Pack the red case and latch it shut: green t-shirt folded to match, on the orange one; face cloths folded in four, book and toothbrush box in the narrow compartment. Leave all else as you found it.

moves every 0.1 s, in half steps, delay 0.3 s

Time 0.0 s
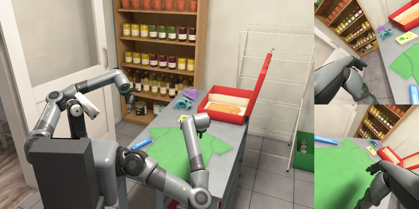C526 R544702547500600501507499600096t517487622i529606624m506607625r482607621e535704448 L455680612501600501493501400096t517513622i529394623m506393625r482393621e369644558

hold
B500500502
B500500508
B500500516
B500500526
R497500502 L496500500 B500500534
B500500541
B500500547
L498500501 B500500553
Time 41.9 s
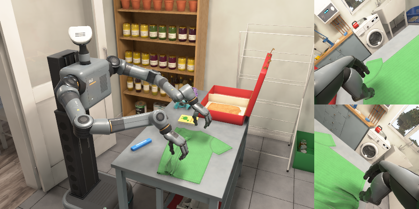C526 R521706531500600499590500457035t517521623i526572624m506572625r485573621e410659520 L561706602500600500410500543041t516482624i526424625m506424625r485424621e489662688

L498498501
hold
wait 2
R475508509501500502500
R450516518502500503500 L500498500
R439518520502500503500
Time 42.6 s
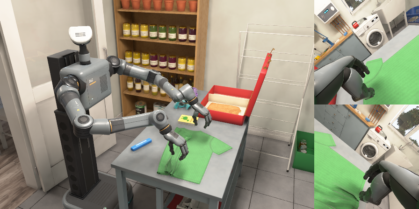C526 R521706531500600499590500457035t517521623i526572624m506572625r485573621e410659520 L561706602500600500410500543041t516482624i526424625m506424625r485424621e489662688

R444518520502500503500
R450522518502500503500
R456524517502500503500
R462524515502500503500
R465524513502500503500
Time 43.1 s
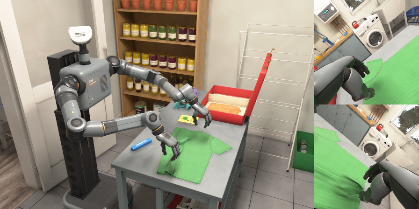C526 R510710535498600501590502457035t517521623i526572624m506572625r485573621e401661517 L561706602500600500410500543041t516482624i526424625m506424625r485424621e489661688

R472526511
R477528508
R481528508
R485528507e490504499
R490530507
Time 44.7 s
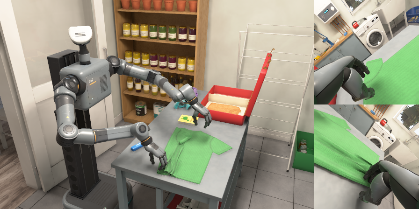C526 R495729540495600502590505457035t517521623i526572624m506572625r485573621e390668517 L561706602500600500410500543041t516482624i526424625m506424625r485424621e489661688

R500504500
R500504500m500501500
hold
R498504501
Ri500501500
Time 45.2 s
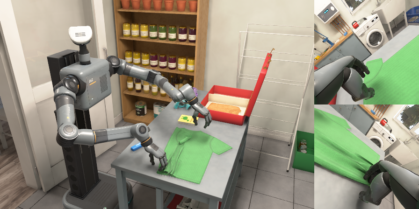C526 R495731540495600502590505457035t517521623i526572624m506572625r485573621e390669517 L561706602500600500410500543041t516482624i526424625m506424625r485424621e489661688

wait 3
Ri500500501
R495502503
R490502507
R485502507
R485502507m500499500
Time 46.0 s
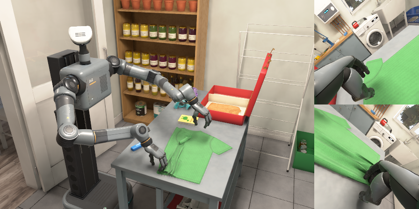C526 R495731540496600502590505457036t517521623i526573625m506573624r485573621e390669517 L561706602500600500410500543041t516482624i526424625m506424625r485424621e489661688

R487502509
R487502509
R485502507i500500499
R485502507
R485502507i500499499
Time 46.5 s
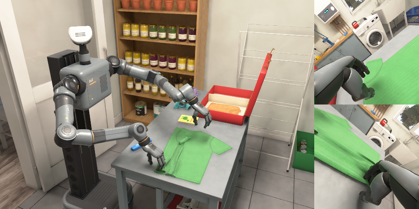C526 R492731542496600502590505458036t517521623i526573625m506573624r485573621e388669517 L561706602500600500410500543041t516482624i526424625m506424625r485424621e489661688

R487502509
R487502509i500499500
R485502507
R485502507
R485502507
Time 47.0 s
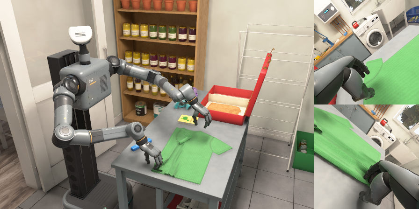C526 R489731544496600502590505457035t517521623i526573624m506573624r485573621e385670516 L561706602500600500410500543041t516482624i526424625m506424625r485424621e489661688

R487502509m500501500
R487502509
R485502507
R487502506m500500501
Ri500499501m500500501
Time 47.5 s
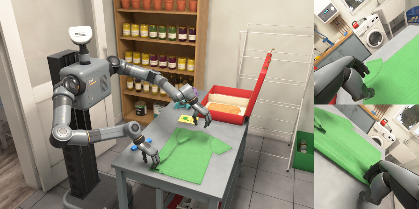C526 R485731546496600502590505457035t517521623i526573624m506573624r485573621e383670516 L561706602500600500410500543041t516482624i526424625m506424625r485424621e489661688

hold
hold
Ri500498500
R500500500
R500484500
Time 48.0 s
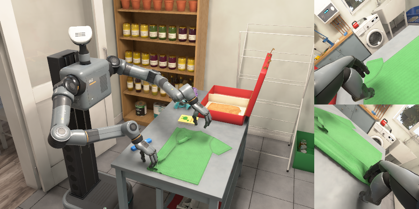C526 R483731547496600502590505457036t517521623i526573625m506573625r485573621e381670516 L561706602500600500410500543041t516482624i526424625m506424625r485424621e489661688

R500468500i500499499
R500458500
R502458499i500501499m500500499
R506460498i500501500
R511460495 L500498500
R518460491 L500496500
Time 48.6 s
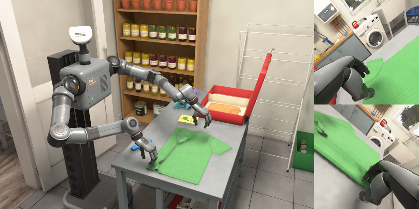C526 R483724547496600502590505457035t517521623i526572624m506573625r485573621e381667515 L561706602500600500410500543041t516482624i526424625m506424625r485424621e489661688

R526462488499498498500 L502494499499500498500
R535462484 L502492499
R543464482498500497500e531484499 L502490499
R550464477 L502488499499500498500
R556464473498500497500 L502488499
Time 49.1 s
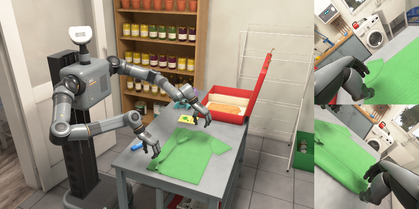C526 R487714545496600502591504458035t517521623i526573625m506573624r485573621e384664513 L561705602501600500410501543041t516482624i526424625m506424625r485424621e489661688

R564464470497500495500 L502486499499500498500
R569466470498500494500 L501484497499500498500i500501500m500501500r500501500
R573466465498500494500 L501484497499500498500
R569468467497500495500 L501484497499500498500
R543480482497500495500 L502488499
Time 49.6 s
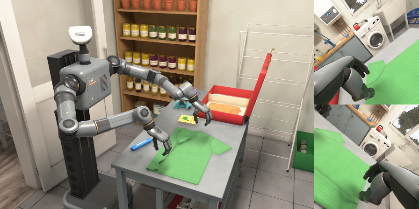C526 R503704538499600500591501458035t517521623i526573625m506573624r485573621e394661514 L562701601502600499410502543041t516482624i526424625m506424625r485424621e489660688

hold
R499500498
hold
B501500500
B510500500
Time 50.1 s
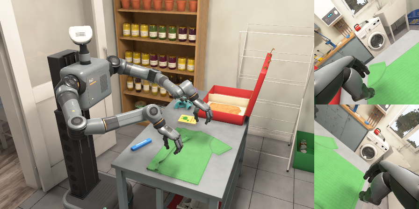C526 R514699533502600499591497458035t517521623i526573625m506573624r485573621e403659517 L562699601503600498410503543040t516482624i526425625m506425625r485425621e489659688

B524500500
B539500500
B547500499
B548500499
B541500499
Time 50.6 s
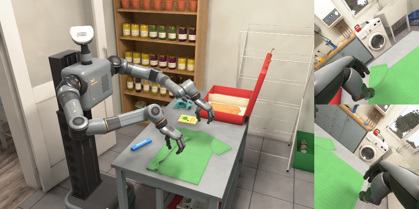C526 R519698531503600498591496458035t517521623i526573625m506573624r485573621e407659515 L567698599504600498410504543040t516482624i526425625m506425625r485425621e494659686

B529500500
B513500500
L489492505
hold
hold
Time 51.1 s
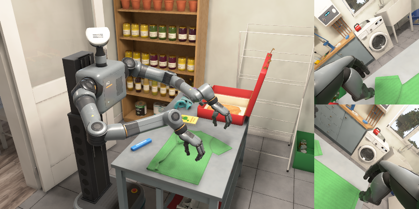C526 R540700521502600499591498458035t517521623i526573625m506573624r485573621e427659506 L588700588502600499410503543040t516482624i526425625m506425625r485425621e514659677

hold
hold
hold
hold
hold
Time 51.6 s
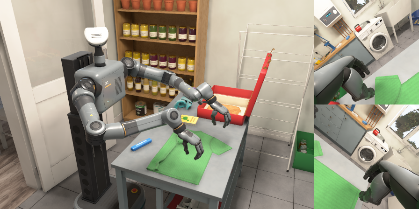C526 R539699521503600499591497458035t517521623i526573625m506573624r485573621e427659506 L587699589503600498410503543040t516482624i526425625m506425625r485425621e514659677

hold
R502502499
R502510499e500508500 L502510499e500508500
R500524500e500524500 L500524500e500524500
R498538501e500540500 L498540501e500540500
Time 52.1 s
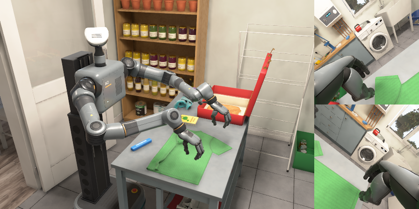C526 R539699522503600499591497458035t517521623i526573625m506573624r485573621e428659506 L587699589503600498410503543040t516482624i526425625m506425625r485425621e514659677

R500550500e498548501 L500550500e498548501
R500554500e498548501 L500554500e497548499
R500546500e500542500 L500546500e500542500
R500540500e500540500 L498540501e500540500
R500530500e502536499 L498530501e500536500
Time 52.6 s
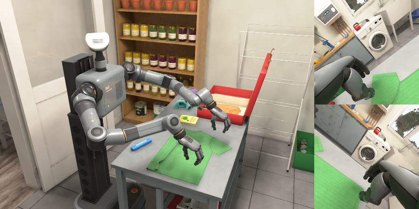C526 R539709521503600499591497458035t517521623i526573625m506573624r485573621e427667506 L587708589503600498410503543040t516482624i526425625m506425625r485425621e514667677

R500516500e502526499 L500516500e503526501
hold
L500498500
hold
hold
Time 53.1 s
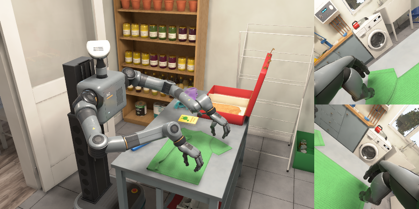C526 R539717521503600499591497458035t517521623i526573625m506573624r485573621e428677506 L587717589503600498410503543040t516482624i526425625m506425625r485425621e514677677

R507516496 L513516494
R513528491 L528530489
R516534492 L533534485
R513530491 L529530486
R510526493 L522526490
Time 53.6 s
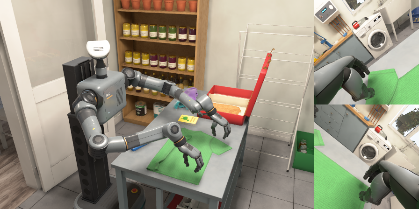C526 R540719521503600499591497458035t517521623i526573625m506573624r485573621e428677506 L589718588503600498410503543040t516482624i526425625m506425625r485425621e514677676

R508524495 L519522492499498498500
R507522496 L516522495
R505518497 L509520496
R503516498 L503518498
R502514499 L502514499
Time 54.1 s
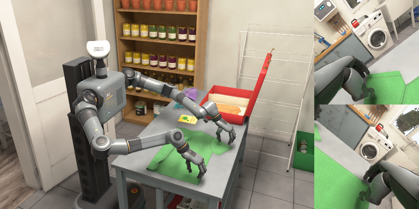C526 R543726519503600499591497458035t517521623i526573625m506573624r485573621e430680508 L596726586503600498409503542040t516482624i526425625m506425625r485425621e514678667

R500512500 L502512499
R500510500 L500510500
hold
hold
hold
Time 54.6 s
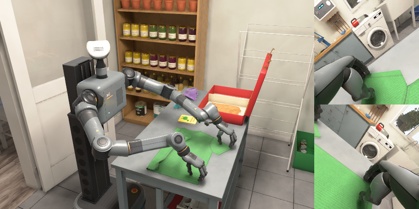C526 R544730519503600499591497458035t517521623i526573625m506573624r485573621e431682509 L597730585503600498409503542040t516482624i526425625m506425625r485425621e514680665

R500502500 L500502500
R500508500 L500508500
R500514500 L500512500
R500514500 L500514500
R500514500 L502512499
L502510499
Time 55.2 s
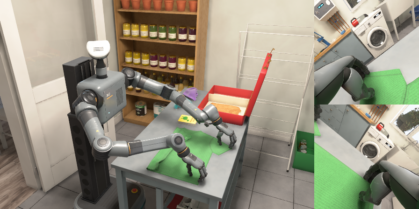C526 R544732518503600499591497458035t517521623i526573625m506573624r485573621e431683510 L597732585503600498409503542040t516482624i526425625m506425625r485425621e513680665

L502512499t501500500
R502512499
hold
R500510500t501499501
Lt501499501
L503510501t502499501
hold
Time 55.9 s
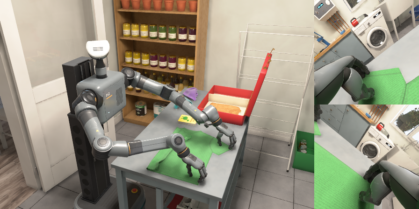C526 R544732519503600499591497458035t516521623i526573625m506573624r485573621e431683510 L597733585503600498409504542040t516482623i526425625m506425625r485425621e513681664

R502512499t501498500 Lt502499500
hold
Rt501497500
hold
hold
Rt501498501
hold
hold
Rt501497501
Lt502498500
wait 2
Rt501499500m500499500r500499500 Lt501497500i500501500m500502500r500501500
R500512500t501503499i500499500r500495500 L500510500
R498512501t500501500i500500501m500500501r500498500 L498510501i500503500
R496510500t500502500i500499500m500500501r500497500 L497510502t500497500r500505500
R496510500t501511498i500494499m500497499r500497500 L497510502t501488498i499508498m500504499r501508500
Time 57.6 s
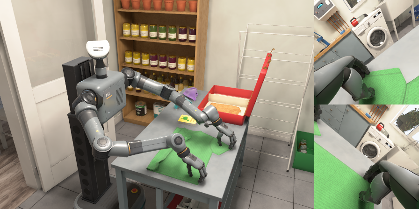C526 R544732519503600499591497458035t517521624i526573625m506573624r485573621e431683510 L597733585503600498410503542040t517482624i526426625m506426625r485425621e513681664

R496510500t502522494i499487497m500493498r500496500 L497510502t502478495i499513497m500507498
R496510500t503530490i499484495m500490497 L497510502t503472491i499516495m500509497r500505500
R498508501i499487496m500491498r500497500 L497510502t502477492i499513496m500508498r500504500
R497506502t501512496i499492498m500494499r500496500 L495506503t501490496i499507498m500506499r500504500
R495506503t501508498m500496500r500496500 L495506503t501496499i500505499r500504500
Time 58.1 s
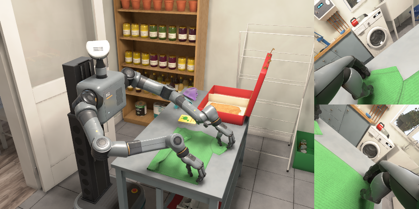C526 R543732519503600499591497458020t517532622i525566624m506570624r486567621e430683510 L595733586503600498409503542021t517470622i525434624m506431624r486433621e513682665

R494508502t501506499r500496500 L495508503t500498501i500505500m500502501r500504500
R496510500m500497500r500496500 L495508503m500502501r500504500
R494510502t500502500i499493499r500496500 L495510503t500499500r500504500
Rt500501500 L495510503t500498500i499506499m500503500r500504500
R494512502t500502500r500498500 L495512503t500500501i500505499m500502500
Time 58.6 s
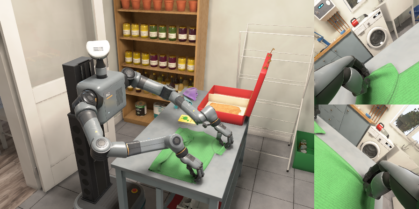C526 R542732519503600498591496458000t518546619i525561623m506562623r486562621e429684509 L594733586504600498409504542000t518456618i525441622m506439622r486439621e513682667

R494512502t501506498i499492498m500496500r500498500 L496512505t501496499i499506499m500502500
R494512502t501507497i499492497 L494512506i499507499m500502500r500502500
R494512502t502514494i499488496m500494498 Lt502490496i499510497m500504499
R494512502i499487496r500499500 L495514503t502489496m500504499r500502500
R494512502t503518492i499485495m500494498r500499500 L493514504t502483492i499513494m500506498r500502500
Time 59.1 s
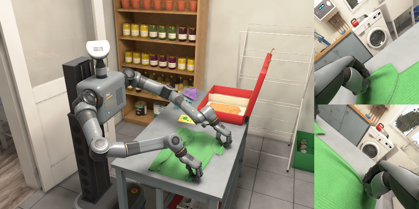C526 R541732520504600498591496458000t518545620i525559624m506560623r486558621e428684509 L593733586504600498409505542000t517457620i524442623m506442623r487444621e512683668

R494512502t503518491r500498500 L493512504t503482492i499514494
Rt503519491i499484494m500493498r500498500 Lt503480491i499516494m500506498
Rt503519490m500493497r500498500
Rm500493497 L499512503m500507497r500501500
R498512501t504520490i499483493m500493497r500499500 Lt504479490i499517493r500502500
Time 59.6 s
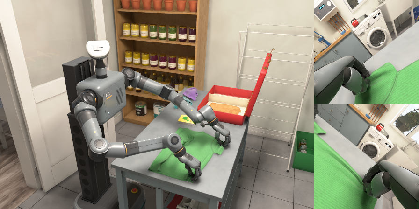C526 R540732520504600498591496458000t517546620i525558624m506558624r487556621e427684509 L592733587504600497409505542000t517457620i524443624m506444623r487446621e512683670

Lm500508497
Rr500499500 L499512503
hold
Li499518493r500501500
hold
Lt504478489
Lt504477489m500508496
R497508499 L499506503r500501500
R497506499500500500500 L498496504503500501500
R498502501499502498500 L497486502i499518492
R498498501498502497500 L495478503
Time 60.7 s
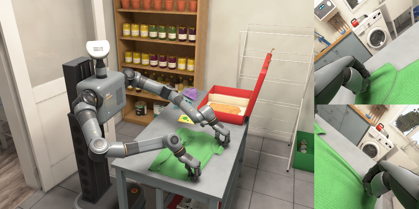C526 R540732521504600498591496458000t517546620i524558624m506557624r487553621e427684509 L592733587504600497409505542000t517457621i524444625m506445624r487449621e512683670

R496496500497500495500 L492474503499500498500
R496492500497500495500 L491474504500500496500
R497490502496500493500m500493497 L492476505500500496500
R497490502497500492500 L489476505
R497492502496500491500 L487476506498502497500
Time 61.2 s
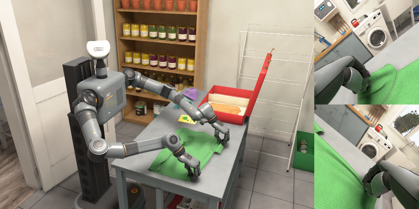C526 R539732521506600497590493458000t517546620i524558624m506557624r487553621e426685508 L590729588504600498409505542000t517457621i524444625m506445624r487450621e513682673

R497492502495500492500 L485476507
R495492503495500492500 L482476509497500495500
R492492503495500489500 L479472511496500493500
R491492504493500485500 L469470515496500491500
R489490505492500484500 L463468517495500489500
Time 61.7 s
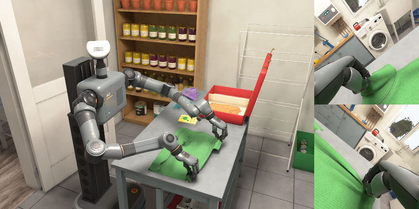C526 R539729521514599493589485458000t517546620i524557624m506557624r487553621e423686508 L587722589508600497410508543000t517457621i524444625m506445624r487450621e512682678

R485492507492500484500 L458470520494500487500e487500549
R485492507492500484500 L456472521493500485500e483500551
R487494509492500484500 L455480522493500485500e481504548
R487496506492500484500 L456486521492500488500m500509496
R489500505491500482500 L460494519492500488500
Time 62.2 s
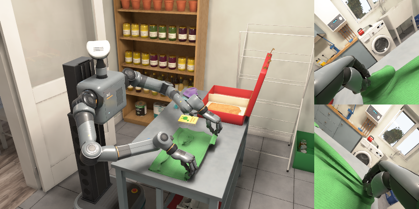C526 R536727522526596487586471459000t516546620i524557624m506557624r487553621e417688507 L580714593518598493411519542000t517457621i524444625m506445624r487450621e510682688

R489502505491500482500 L463500517494500487500
R487502506492500484500 L465506516494500487500
R487502506492500484500 L466508517494500487500
R487502506492500484500 L466512517494500487500
R487504506492500484500e479512504 L466514517493500490500
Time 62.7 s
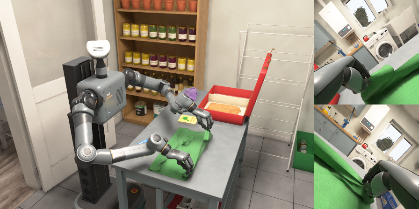C526 R534726524541589480581454462000t516546620i524557624m506557624r487553621e410692508 L569711598530594487415533540000t517457621i524444625m506445624r487450621e504685700

R487504506493500485500 L468516516493500490500
R489504505493500485500 L471516514494500487500e474512526
R491502504493500485500 L473516513494500487500
R492504505494500487500 L473516513495500489500
R492504505495500489500 L475518514495500489500
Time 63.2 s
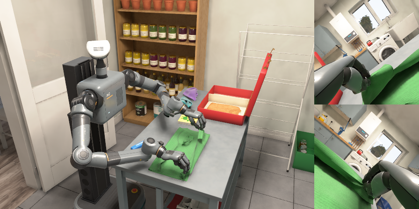C526 R530726525553580474573440466000t516546620i524557624m506557624r487553621e404696510 L560714602541589481419545538000t517457621i524444625m506445624r487450621e496690708

R493504504495500489500 L477522512493500490500
R492506503495500489500 L479524511495500492500
R494506502495500489500 L479524511496500491500
R494506502495498489500 L480524510495500489500
R495506503495498492500 L482526509493500490500
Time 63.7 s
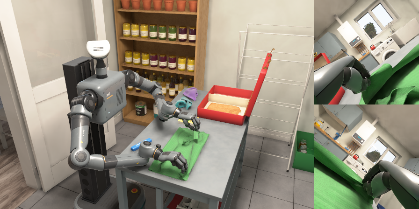C526 R528726526562572470565431469000t516546620i524556624m506557624r487553621e400700512 L553718605551583477425556536000t517457621i524444625m506445624r487450621e489694713

R493514497m500493497 L487522506
R495522492500502500500
hold
R503508493501500502500 B500500500
hold
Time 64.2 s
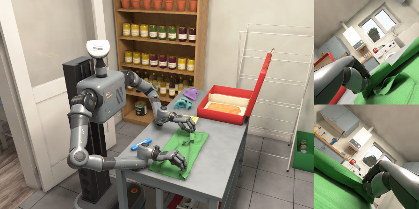C526 R528724528570564467558423473000t516546620i524556624m506557624r487553621e399701513 L548724609557577473430563533000t517457621i524444625m506445624r487450621e481698716

hold
hold
R503508493 L503502498
R503500498500500500500 B500500500
R503492498
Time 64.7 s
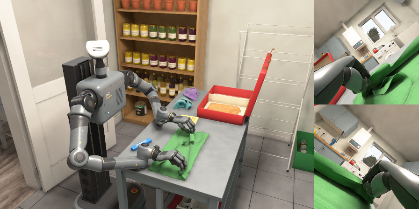C526 R528724528570564468558423473000t516546620i524556624m506557624r487553621e399702513 L548724608557578473430563533000t517457621i524444625m506445624r487450621e481698716

R503486498
R500484500
hold
hold
hold
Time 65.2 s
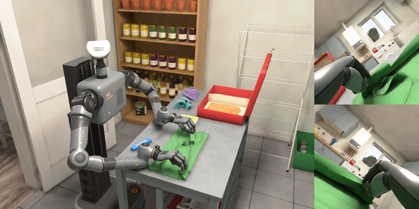C526 R528723527570564468558423473000t516546620i524556624m506557624r487553621e399701513 L548725608557578474430563533000t517457621i524444625m506445624r487450621e481698716

hold
hold
R500500500504500509500
R499502498509500518500
R499504498510500520500
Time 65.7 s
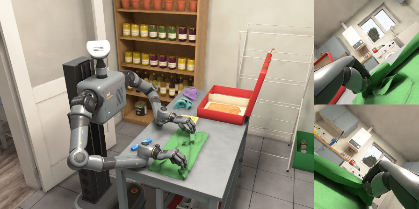C526 R528722527570564468558423473000t516546620i524556624m506557624r487553621e399701513 L548724608557578474430563533000t517457621i524444625m506445624r487450621e481698716

R499506498508502519500
R499506498505502516500
R497506499506500513500 L500500500501500502500
R496510498506500513500t504520490 L500500500502500503500
R494510499505500511500 L501502497502500506500
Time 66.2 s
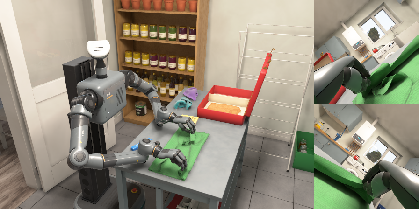C526 R528723527560575472567433468000t516546620i524556624m506557624r487553621e400699511 L548724608557578474430563533000t517457621i524444625m506445624r487450621e481698716

R496512500505500508500 L501502497503500508500
R497512499504500507500m500492497 L501500497503500508500
R497508499r500499500 L500500500503500505500
L500500500
Rt504520490
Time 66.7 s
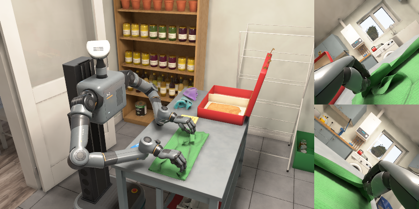C526 R527726527552582476574443465000t516546620i524556624m506557624r487553621e401697510 L548725608554580475427559534000t517457621i524444625m506445624r487450621e482697716

Ri499484494
hold
hold
Rt504522489i499484493m500492496r500499500
L501502502
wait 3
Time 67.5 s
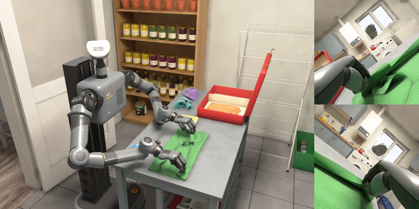C526 R526727527551583476575444465000t516546621i524555624m506556624r487552621e401697510 L548725608552582476426557535000t517457621i524444625m506445624r487450621e483697715

R497498499t504519491i499486494m500492497r500501500 L498498501t504479491i499517493m500508497
R496496500t503507497i499493497m500496498r500504500 Lt502490496i499509496m500503498r500496500
R494496502t501492502i500502500m500502500r499508500 L497496502t501505501i500499499m500497500r499490500
R493496504501500502500t501489502i500503500 L496496500t500508502i500498500r499493500
R493496504t501484502i501508500m500507500r499508500 L496496500499500503500t500514502i501493500m500492500r499491500
R493496504501500502500t500491502i500504501m500503501r500503500e498492494 L494496502t500509501i500495500m500496500r500497500
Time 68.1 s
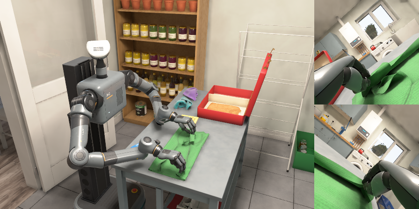C526 R526726527551583476575444465000t516546621i524555624m506557624r487553621e400697510 L548725608552582476426557535000t517457621i524444625m506444624r487448621e483697716

R491498504499500503500t500492501i501507501m500506501r499506500 L495494503501500502500t500509500i501493500m500493500r499493500
R491496504499500503500t500497500i500503500m500503500r500503500 L495494503501500502500t500502500i500498500m500498500r500497500
R491496504502500503500t500495500i501506500m500506500r499506500 L496494500501500502500t500505500i501494500m500494500r499493500
R492496505t500499500i500501500m500501500r500501500 L494496502502500503500t500503500i500497500m500497500r500496500
R490498507502500503500t500496500i500504500m500504500r500504500 L494494502t500504500i500496500m500496500r500496500
